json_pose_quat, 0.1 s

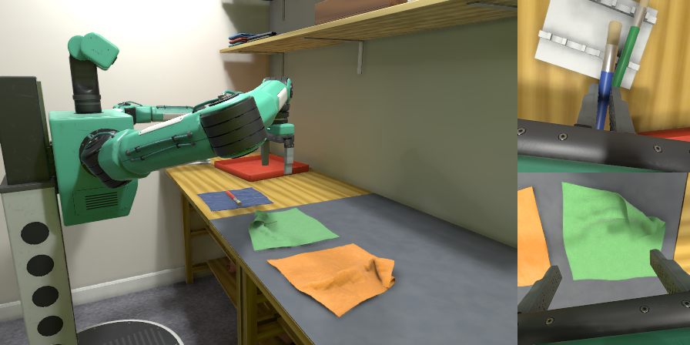R 496 -326 210, 0 0 -100, 0 100 0, 110. L 639 649 89, 6 34 -94, 99 -17 0, 14. Base. Camera -46 -1173 443, 48 84 -25, 87 -50 0
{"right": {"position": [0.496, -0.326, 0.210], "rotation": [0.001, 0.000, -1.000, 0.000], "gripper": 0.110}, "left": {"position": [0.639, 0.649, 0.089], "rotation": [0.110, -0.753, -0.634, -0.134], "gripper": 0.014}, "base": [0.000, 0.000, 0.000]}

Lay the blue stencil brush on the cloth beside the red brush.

{"left": {"position": [0.625, 0.597, 0.087], "rotation": [0.110, -0.754, -0.634, -0.131], "gripper": 0.000}}
